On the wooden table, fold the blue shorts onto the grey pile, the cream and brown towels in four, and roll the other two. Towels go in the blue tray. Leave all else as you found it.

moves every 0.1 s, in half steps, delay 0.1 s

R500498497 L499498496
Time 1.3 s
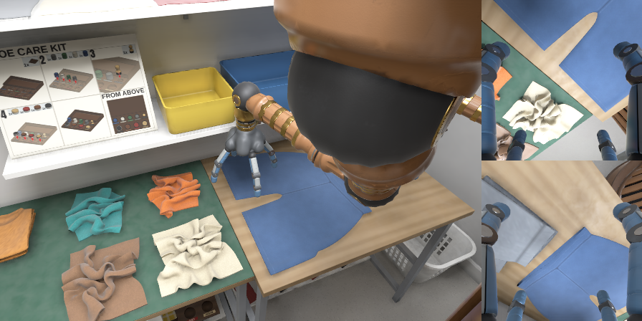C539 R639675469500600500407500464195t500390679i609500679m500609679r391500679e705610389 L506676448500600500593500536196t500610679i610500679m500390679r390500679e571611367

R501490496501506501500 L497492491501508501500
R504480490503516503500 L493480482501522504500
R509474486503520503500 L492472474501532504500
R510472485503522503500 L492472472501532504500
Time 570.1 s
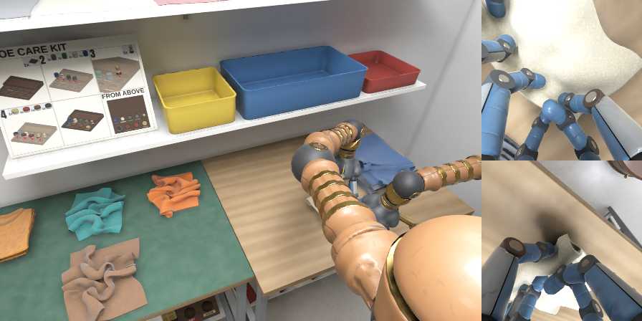C539 R613725428484596521404489475022t500471679i480500642m499512678r453500679e725636423 L600724467498598480409490460010t500503674i547500679m500473680r520500642e548625396

hold
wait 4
Rt500511500m501485491
Rt500515497
Rt500516495
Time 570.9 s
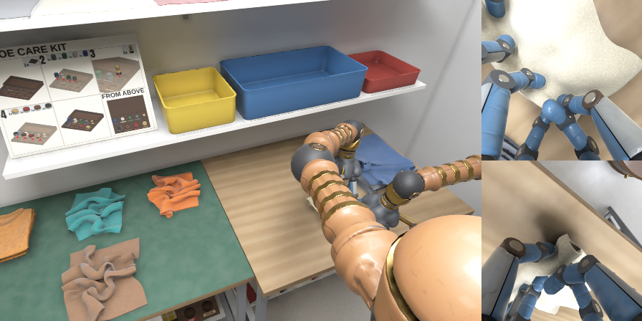C539 R613725428484596521404489475018t500472680i480500642m499510678r453500679e725635423 L600725467498598480409490460009t500503674i547500679m500475679r520500642e548625396

Rt500520492m501490493
Rt500520491
Rt500520491
Rt500522489m501488492
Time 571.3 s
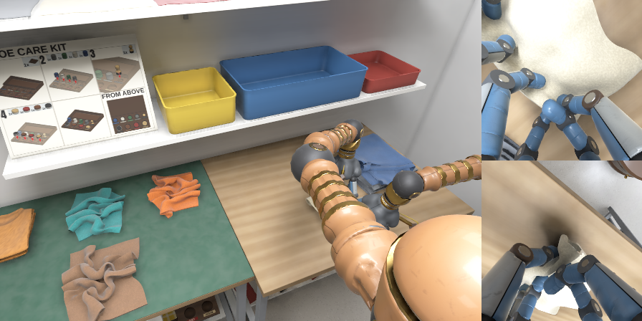C539 R613725428484596521404489475008t500480680i480500642m499508676r453501679e725635423 L600725467498598480409490460009t500503674i547500679m500475679r520500642e548625396

Rt500522488
Rt500523487m501487491
Rt500523487m501486491
Rt500523487
Rt500523486m501486491
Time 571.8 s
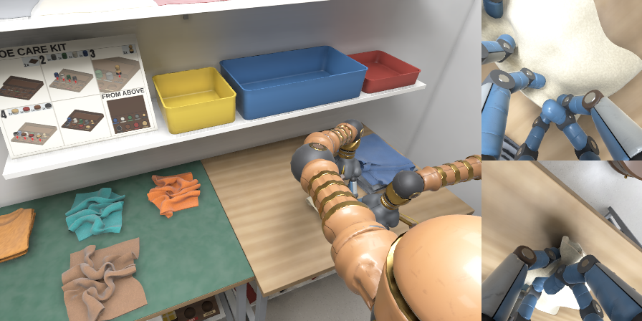C539 R613725428484596521404489475007t500484680i480500642m499511676r453501678e725635423 L600725467498598480409490460009t500503674i547500679m500475679r520500642e547625396

R497498497t500524486 L499500496
R493484496500500497500 L493486496501500499500
R487468493501500496500t500524485m501487492 L487470493501500496500
R483462491501500496500t500525484 L482462493501500496500
R482462493501500496500 L480460491501500496500m500514493e472480500
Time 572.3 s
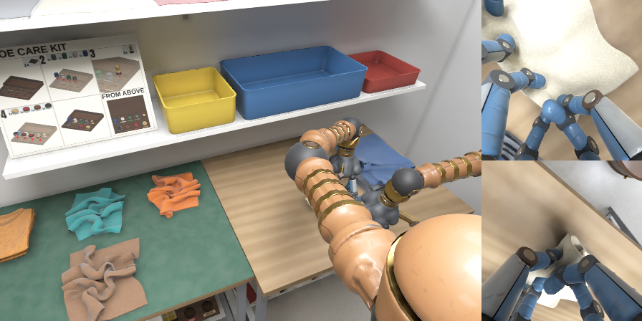C539 R611721427485597521404491475007t500486680i480500642m499512676r453501679e723634425 L598721467500598481409492460008t500502674i548500679m500475679r520500642e543624396

R485462493502500493500m501487493 L483460491501500496500e475480500
R485462493m501487493 L485460493501500496500e472480497
R479460490501500496500 L479460490500500494500
R473456487501500496500m501487493e457474525 L473456487500500494500
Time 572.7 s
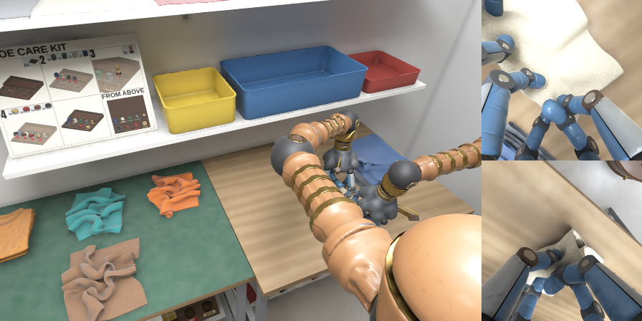C539 R608712426488597522403494475007t500487679i480500642m499513676r453501679e717630429 L595712465503598482408495460007t500502674i548500679m500476678r520500642e534618395

R470454487502500493500e450472526 L470454487
R470454487e452476522 L469454485501500496500
R470454487501500496500e455480519 L470454487500500494500
R472456488501500496500m501488494e456480518 L472454488499500496500
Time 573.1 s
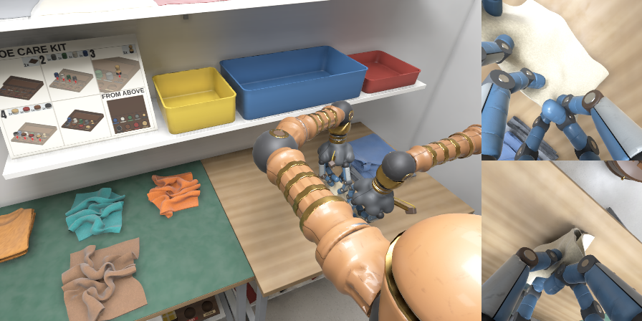C539 R601702424492597523403498475007t500487679i480500642m499513676r453501679e708624434 L588702463506598483408499460007t500502674i548500679m500476679r520500642e523613393

R477456491 L479454490
R483454491 L483454491
R486454491 L485454493
R485456493 L485454493
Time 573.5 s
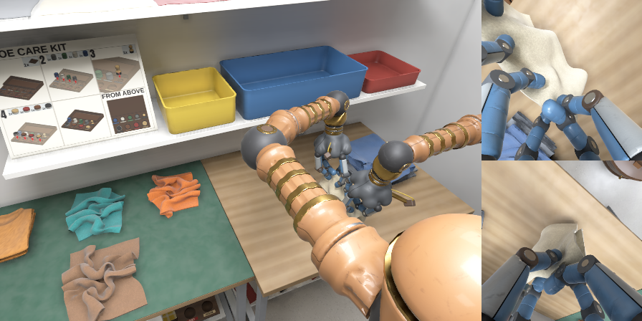C539 R597692422493597523403499475007t500487679i480500642m499513676r453501679e701620437 L584692461507598483408500460007t500502674i548500679m500475679r520500642e516608391

R485456493 L486454491e492476497
R486458491 L486456491e489476494
R492474494 L490474496e499490499
hold
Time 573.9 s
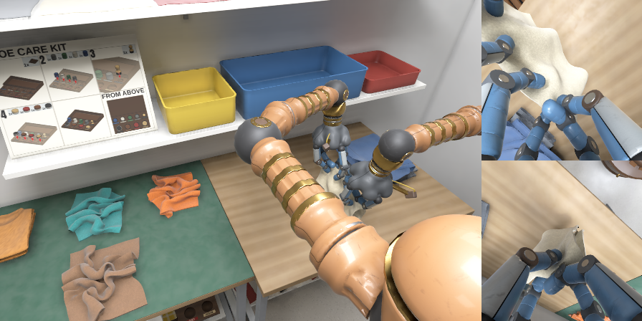C539 R594683421493597523403499475007t500487679i480500642m499513676r453501679e697615439 L581683460507598483408500460007t500502674i548500679m500475679r520500642e513603389

R499498499
L500500497500500500500
hold
R499498496501500499500
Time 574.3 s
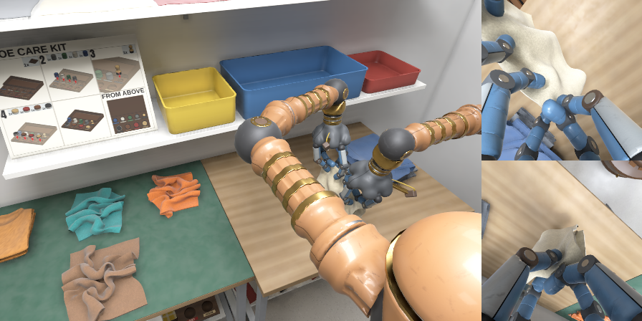C539 R594683421493597523403499475007t500487679i480500642m499513676r453501679e696614439 L581683460507598483408500460007t500502674i548500679m500475679r520500642e513603389

hold
hold
hold
hold
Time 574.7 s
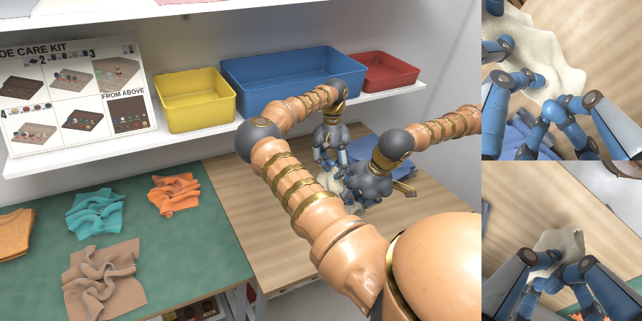C539 R594683421494597524403500475007t500487679i480500642m499513676r453501679e696614439 L581683460507598483408500460007t500502674i548500679m500475679r520500642e513603389

hold
hold
hold
hold
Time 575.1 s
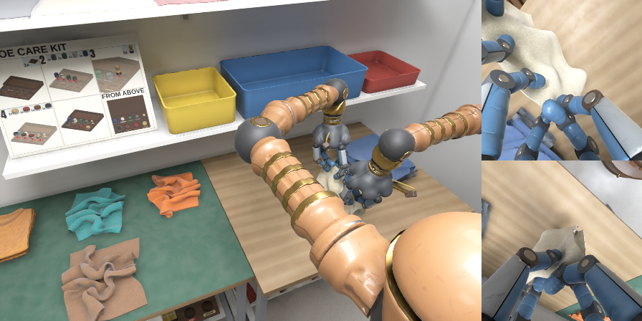C539 R594683421494597524403500475007t500487679i480500642m499513676r453501679e696614439 L581683460507598483408500460007t500502674i548500679m500475679r520500642e513603389

hold
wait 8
R500478503501488499500 L485480493501488499500
R503460509501476499500 L472460488501476499500
R504452507500474497500 L466452485500472497500
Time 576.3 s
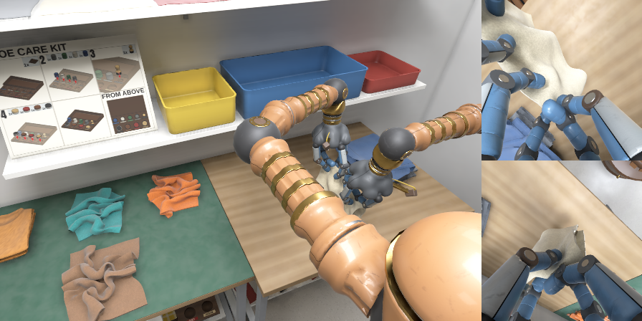C539 R594681422493597524404500471007t500487679i480500642m499513676r453501679e697613439 L580681460508598483410500457007t500502674i548500679m500475679r520500642e511602388

R504454507501474496500e511484497 L469454485501472496500e463478480
R503454509503472497500e521464499 L469454488501472499500
R504456507501472499500 L469454488500472497500
R506454509500472497500 L469454488500472497500
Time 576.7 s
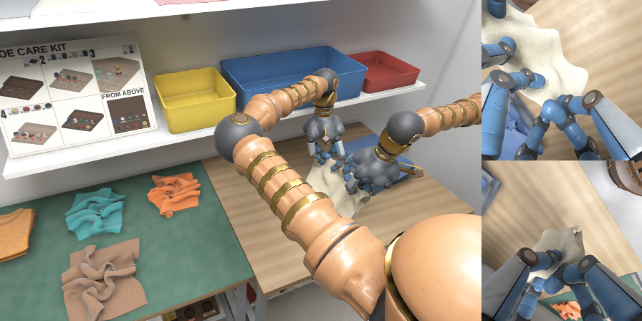C539 R595671424490597523413502451007t500488679i480500642m498514677r453501679e701605439 L573671458513598487422502438007t500502673i548500679m501475679r520500642e501596383

R504454510500472497500 L468452487500472497500
R500450511503472497500 L471450481500472497500e466474474
R497448514503470497500m503487493 L473448478503470497500e464466468
R498446516503470497500 L475446477503468497500
